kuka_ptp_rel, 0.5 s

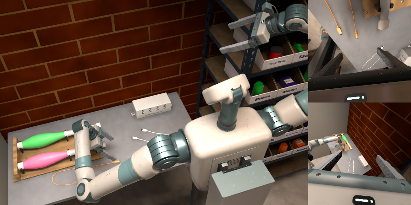R joints 14 132 55 122 -32 53 11, 315 -109 869, 58 59 -56, 77 -61 16, 128. L joints 11 47 -4 96 80 -100 -83, 481 403 136, -6 -51 -86, 99 -11 0, 128. Torso joints 924. Base. Camera -588 459 1600, 66 -19 -73, -30 -95 -2

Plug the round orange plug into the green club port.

L: PTP_REL {A1 -2.48, A2 -2.83, A3 -2.27, A4 -6.38, A5 -3.50, A6 5.41, A7 -6.85}
L: GRIP(39.6)
